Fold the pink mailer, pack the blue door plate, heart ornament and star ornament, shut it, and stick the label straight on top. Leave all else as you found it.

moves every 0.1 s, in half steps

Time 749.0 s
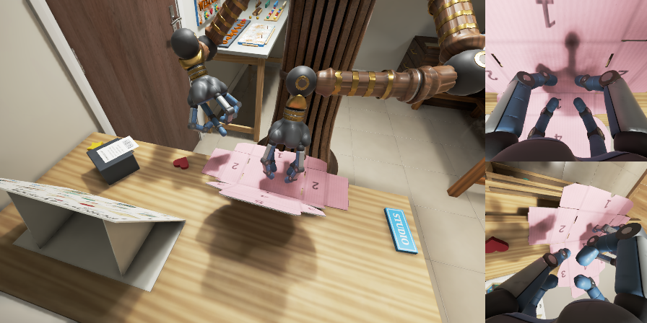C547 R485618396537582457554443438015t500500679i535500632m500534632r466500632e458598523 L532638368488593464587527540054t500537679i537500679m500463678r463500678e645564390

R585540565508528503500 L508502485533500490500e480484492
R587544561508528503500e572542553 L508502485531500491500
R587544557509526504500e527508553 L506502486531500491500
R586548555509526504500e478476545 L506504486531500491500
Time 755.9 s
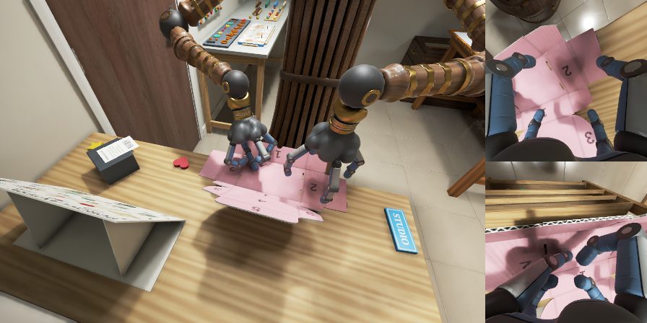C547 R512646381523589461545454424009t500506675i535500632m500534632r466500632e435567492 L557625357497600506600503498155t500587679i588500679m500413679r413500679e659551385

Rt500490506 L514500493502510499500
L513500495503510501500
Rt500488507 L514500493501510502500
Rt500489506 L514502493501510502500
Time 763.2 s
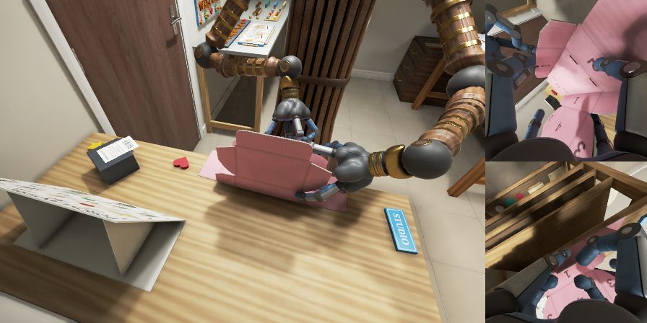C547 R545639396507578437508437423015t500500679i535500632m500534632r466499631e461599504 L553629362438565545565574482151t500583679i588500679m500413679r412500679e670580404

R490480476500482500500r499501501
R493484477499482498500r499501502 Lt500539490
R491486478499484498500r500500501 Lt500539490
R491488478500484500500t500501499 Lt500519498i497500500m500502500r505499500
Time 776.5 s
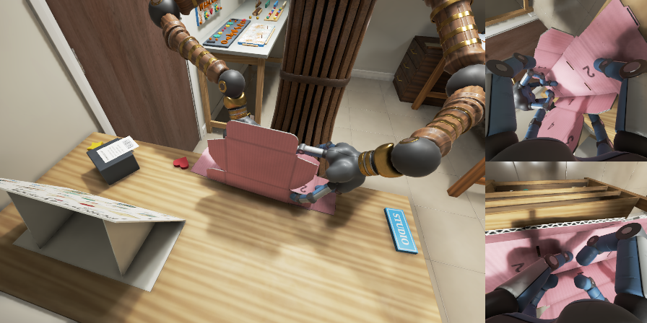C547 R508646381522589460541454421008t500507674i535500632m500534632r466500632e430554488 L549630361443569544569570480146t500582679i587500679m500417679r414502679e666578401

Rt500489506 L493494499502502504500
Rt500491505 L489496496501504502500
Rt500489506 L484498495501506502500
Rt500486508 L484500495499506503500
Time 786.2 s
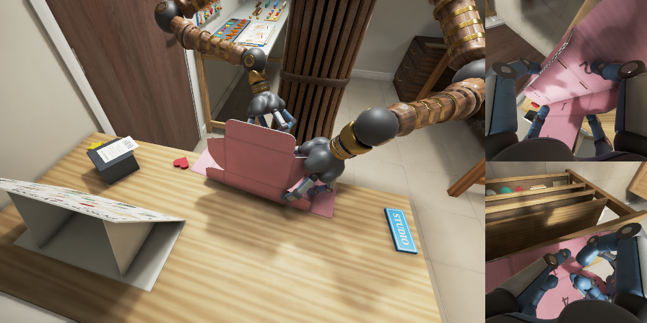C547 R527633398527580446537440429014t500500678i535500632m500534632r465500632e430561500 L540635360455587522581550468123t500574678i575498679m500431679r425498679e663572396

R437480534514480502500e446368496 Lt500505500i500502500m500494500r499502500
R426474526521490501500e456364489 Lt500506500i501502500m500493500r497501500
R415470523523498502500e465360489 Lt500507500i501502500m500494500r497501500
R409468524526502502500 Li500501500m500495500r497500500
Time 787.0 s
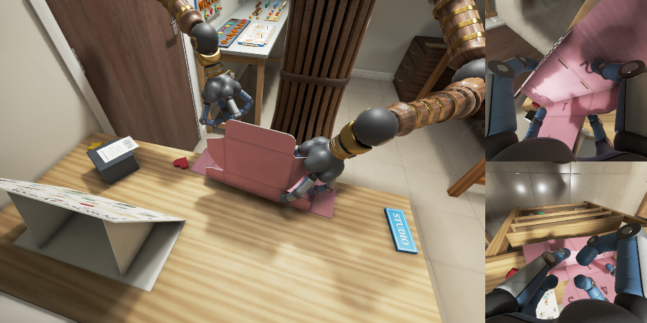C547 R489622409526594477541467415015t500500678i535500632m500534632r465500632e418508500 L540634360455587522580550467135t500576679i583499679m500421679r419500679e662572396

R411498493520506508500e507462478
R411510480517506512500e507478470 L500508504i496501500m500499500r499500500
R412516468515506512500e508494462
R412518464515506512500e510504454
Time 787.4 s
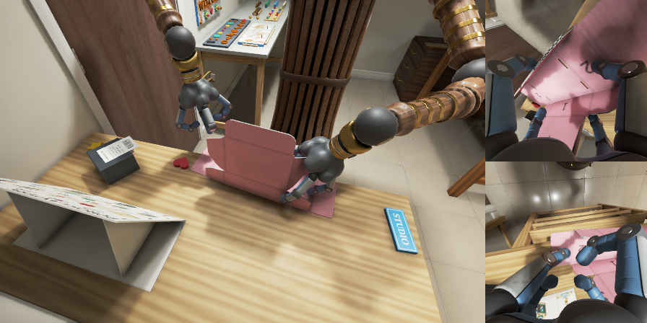C547 R469625404519597488539481410015t500500678i535500632m500534632r465500632e419502496 L540634360455587522580550467136t500576679i584500679m500420679r418500679e662572396

R411522462516506514500e513510446 L502508504502500504500
R417522461514506513500e515512445 Lr499500500
R452514475509504509500e510508463
R485504492503502505500
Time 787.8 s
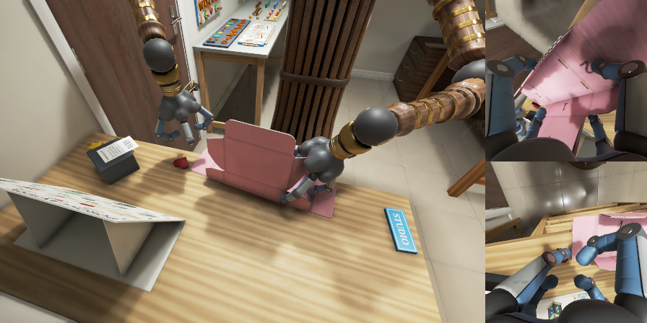C547 R455629398512599496537492407015t500500678i535500632m500534632r465500632e421504487 L540634360456587522580550467136t500576679i584499678m500420679r418500679e663572396

hold
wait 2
R503498501
hold
R504496500
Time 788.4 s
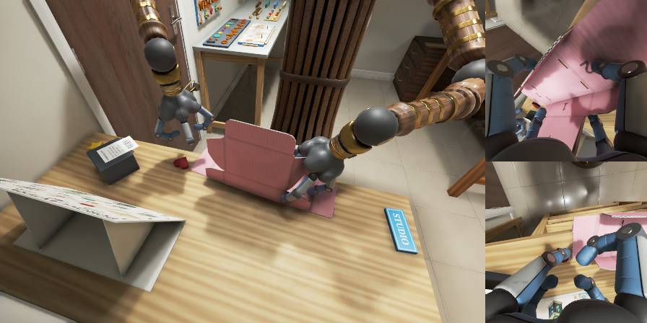C547 R455629398511599495536492407015t500500678i535500632m500534632r465500632e422504487 L540634360455587522580550467136t500576679i584499678m500420679r418500679e663572396

hold
R503498501
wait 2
Rt500493503i502500505m500502505r498500505
Rt500459512i519500526m500519526r481500526
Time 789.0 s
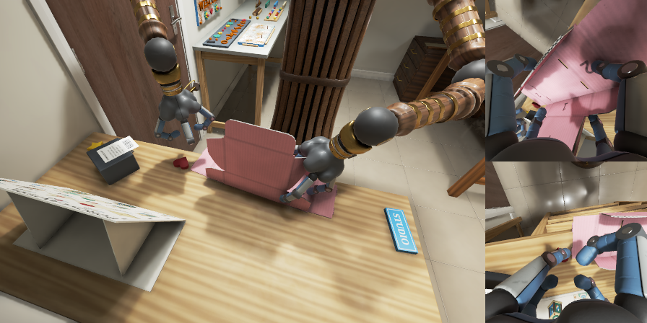C547 R455629398511599495536492407017t500498679i535500633m500535633r465500633e422504487 L540634360455587522580550467136t500576679i584499678m500420679r418500679e663572396

Rt500419508i559500540m500559540r441500540
Rt500392487i584500527m500584527r416500527
Rt500407470i582500502m500582502r418500502
hold
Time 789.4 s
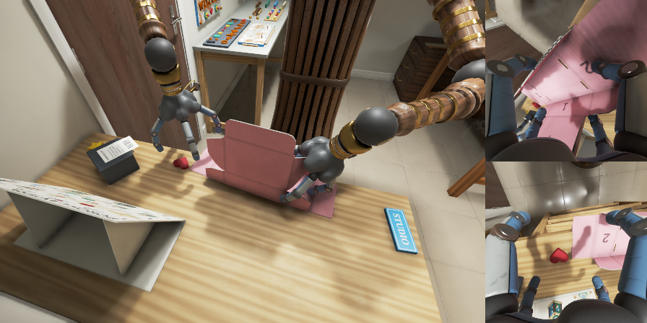C547 R455629398511599495536492407195t500385675i616501671m500616671r384500671e422504487 L540634360455587522580550467136t500576679i584499678m500420679r418500679e663572396

Rt500477483i522499490m500522490r478500490
Rt500494494
hold
R507512496501500502500t500502502i498500501m500499500r502500501 Li497501500m500499500
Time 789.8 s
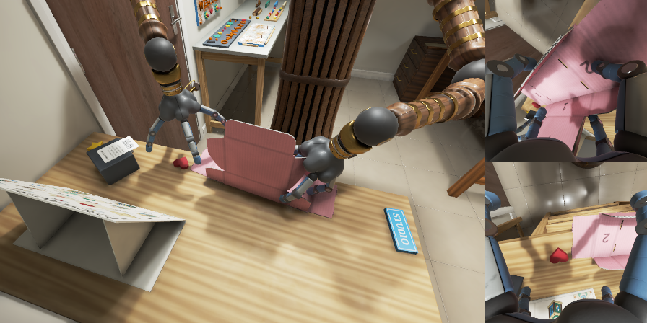C547 R455629398511599495536492407195t500363659i638500662m500636663r363500662e422504487 L540634360455587522580550467136t500576679i584499678m500420679r418500679e663572396

R519536488503498505500 Lt500508500i498501500m500497500r499500500
R526552485502498508500t500501501i499500501m500499501r501500501 Li500501500m500496500r498500500
R522556486501498506500t500504502i493500504m500493504r507500504e515536454 L501506502m500496500
R517542494t500501501i497500501m500497501r503500501e512524467 Lt500510500i499501501r498500500
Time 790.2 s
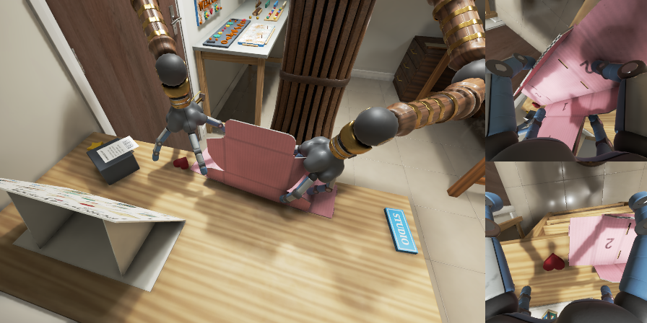C547 R458637395508600497538494408195t500365661i636500663m500634664r364500663e424510479 L540634360455587522580550467139t500576679i586500678m500417679r417500679e663572396

R510518497499500503500t500503504i495500502m500497501r504500502e509516482 Lt500512500
R507500501t500502503i496500502m500497501r504500502e499506494 L502506504t500513500i496500501
R507494501497500499500t500504503e500500500 L502506504t500514500
R506496499497500499500t500506504i495500503m500495503r504500502e500500500 Lt500515499i494500501
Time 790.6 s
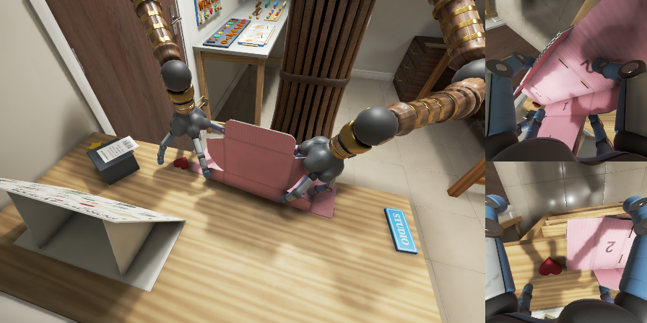C547 R460641395507600497538494408195t500369664i630500666m500629666r370500666e425511477 L540634361455587522580550467142t500578679i588500679m500416679r416500679e663572396

R504496498496500502500t500505504i496500503m500497503r504500503e499502498 Lt500516499i493500501
R506496499t500504503i494500504m500495504r506500504 Lt500517499
R506494499497500499500t500503503 Lt500518499i493499501
R506496499t500504503i495500504m500495504r505500504 Lt500519498i493499500
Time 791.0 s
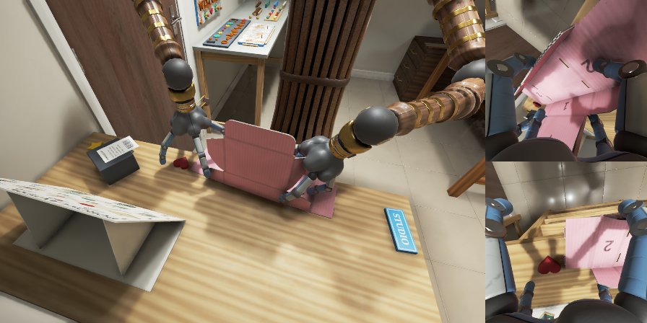C547 R461641394507600494538492408195t500375669i623500670m500623670r377500670e424510478 L539634361455586523580550467144t500579679i587501679m500416679r416500679e663572396

R507498501t500504503i496500503m500496503r504500503 Lt500520498i493499500
R509498500498500501500t500504503i495500503m500495503r504500503 Lt500520498i493499500
R508496498496500502500t500504503i496500503m500496503r504500503 Lt500521498
R506496499496500502500t500504503i495500503m500495503r505500503 Lt500522498i494498500
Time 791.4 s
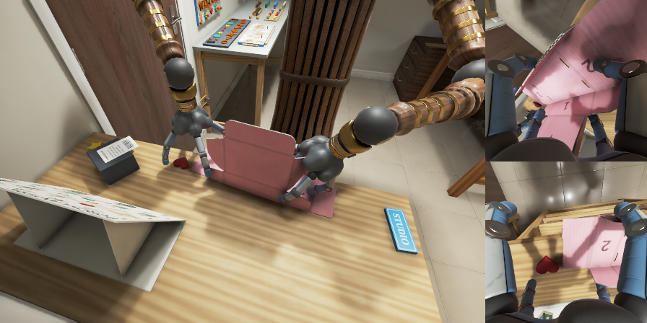C547 R462640394507600493538491408195t500380673i618500674m500619674r381500674e424510478 L539634361455586523580550466145t500580679i585501679m500416679r416500679e662572396

R506498499496500502500t500504503i496500503m500495503r505500503
R509498500497500504500t500504502i494500503m500494503r506500503 Lt500523497
R509498500497500504500t500504502 Lt500523497
R510498497t500504502i499500500m501501499r505500502 L506510499503498501500t500524497i495497501
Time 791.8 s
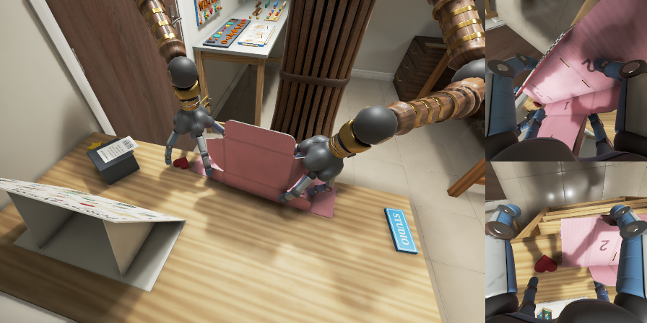C547 R463640394505599491538490408195t500385676i614499677m499614677r387500677e425509478 L539634361455586523580550466146t500581679i584501679m500416679r416500679e662572396

R508498498496500502500t500503502m501502499r504500502 Lt500524496
R508498498t500503502 L504512500t500524496
R509496500497500504500t500504502i501501500r504500501 Lt500524496i496498500
R510496497497500504500t500505501i501501500r505500500 Lt500524496
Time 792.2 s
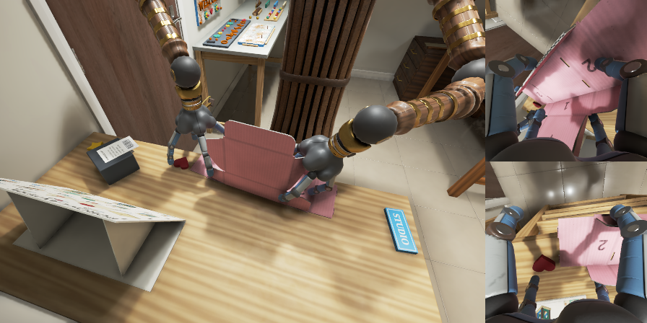C547 R464640393503599489538488408195t500389679i614499676m500615676r392500679e425509477 L539633361455587523580550467148t500584679i584500679m500416679r416500679e662572396

R510498497496500502500r505500500
R508498498496500502500t500508500r504500500
R509498500497500504500t500505501i495500502m500496502r503500501 Li496498500
R511498499497500504500t500505502i483500505m501484505r514500503
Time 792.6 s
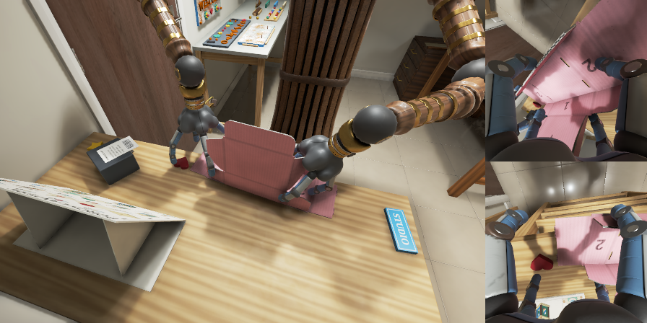C547 R466640392502599486538487409195t500397679i614500677m499614676r398500679e425509477 L539633361456587522580550467149t500584679i584500679m500416679r416500679e662572396

R511498499496500505500t500513504i468500508m501469508r530500505 Li497498500
R508500498496500505500t500514504i470500507m501470507r529500504 Lt500524496
R508500498497500504500t500520504i464501505m501465505r533500501e506498486 Li497498500
R509500500497500504500t500516500i475501501r520500497
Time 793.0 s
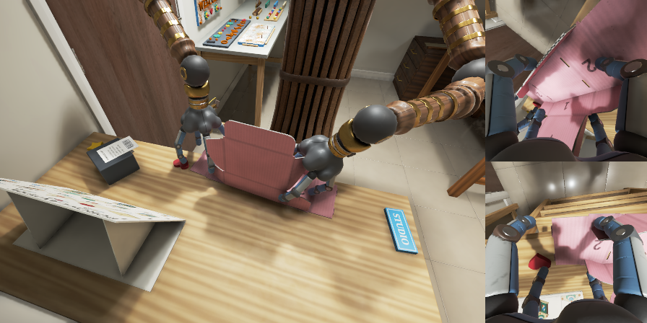C547 R467640392499599484538485409157t500410684i586499684m499587684r425500684e425509476 L539633361456587522580550467149t500585679i584500679m500416679r416500679e662571396

R509498500496500505500t500519497i473501497m501473499r522500494
R511500499497500504500t500516494i483501493m501483494r508500495
R510498497497500504500t500484496i528501493m501526493r466500498 Lt500522497i497499501
R510498497t500494498i522502495m501519494r478500500
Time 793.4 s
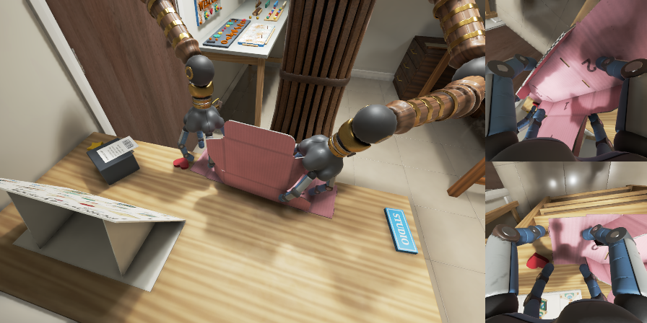C547 R469640391496598481539484409115t500429680i562499680m499564681r440500680e426509475 L539633361456587522580549467150t500586678i584499679m500416679r416500679e662571396

R510498497498500501500t500492499i527502495m501524494r480500499 Li497499500
R510498497t500506499i505502497m502504496r501500499 Li497499500
R510498497497500499500t500498499i507502498m502507497r496500499 Lt500505500i496500500m500504500r504500500
R508498498t500496500i505502500m502506499r495500500 Lt500496500i491500500m500509500r509500500
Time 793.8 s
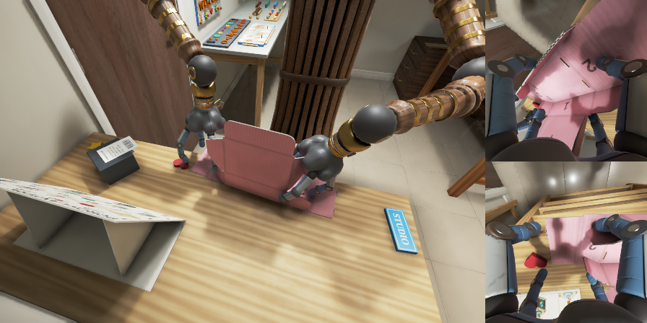C547 R470640391496598480539483409140t500423679i585499676m499583676r423500679e426509475 L539633361456587522581549467149t500585679i585499679m500416679r416500679e662571396

R509498500t500495500m502506500r495500500 Lt500492500i487500500m500513500r513500500
R509496500i502502501m502503501 Lt500496500i490501500m500508500r507500500
Ri499502501m502500502 Lt500497500
R504498500i497502502m503499502 Lt500501500i497502500m500498500r502501500
